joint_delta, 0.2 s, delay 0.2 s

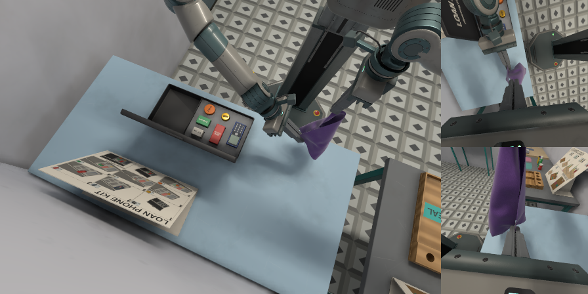R joints 85 39 -118 110 -59 17 -55, 522 -9 163, -2 78 -62, 100 2 0, 2. L joints 96 19 -84 113 -82 95 0, 494 13 362, 0 0 -100, -100 8 0, 2. Torso joints 822. Base. Camera 905 -177 903, -30 -10 -95, -41 91 3

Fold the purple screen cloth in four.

R419506639425575709325498 L493515502533485497442498 B500500500
